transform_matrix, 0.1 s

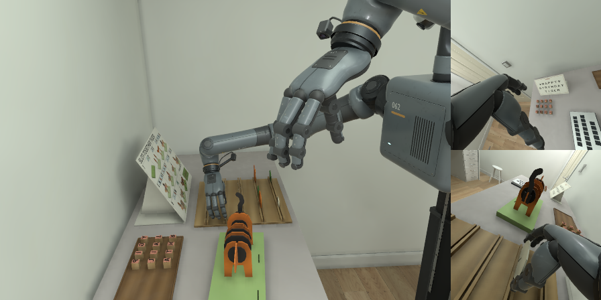R 581 -370 50, -20 2 -98, 26 97 -3, 83, tips 16 -2 123, 28 96 125, 6 99 124, -17 95 121. L 539 333 532, 0 0 -100, -91 -42 0, 96, tips 17 13 122, 29 -106 123, 6 -107 125, -18 -107 121. Base. Camera 728 788 701, -13 -93 -34, -99 16 -4
right matrix: -0.945 0.258 -0.203 0.581 0.258 0.966 0.024 -0.370 0.202 -0.029 -0.979 0.050; gripper: 0.083; thumb: 0.016 -0.002 0.123; index: 0.028 0.096 0.125; middle: 0.006 0.099 0.124; ring: -0.017 0.095 0.121
left matrix: 0.421 -0.907 -0.001 0.539 -0.907 -0.421 -0.001 0.333 0.000 0.002 -1.000 0.532; gripper: 0.096; thumb: 0.017 0.013 0.122; index: 0.029 -0.106 0.123; middle: 0.006 -0.107 0.125; ring: -0.018 -0.107 0.121
base: 0.000 0.000 0.000

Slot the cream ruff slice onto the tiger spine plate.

right matrix: -0.945 0.258 -0.203 0.581 0.258 0.966 0.024 -0.370 0.202 -0.029 -0.979 0.066; gripper: 0.086; thumb: 0.017 0.000 0.124; index: 0.028 0.094 0.125; middle: 0.006 0.110 0.123; ring: -0.018 0.105 0.120
left matrix: 0.421 -0.907 -0.001 0.539 -0.907 -0.421 -0.001 0.334 0.000 0.001 -1.000 0.532
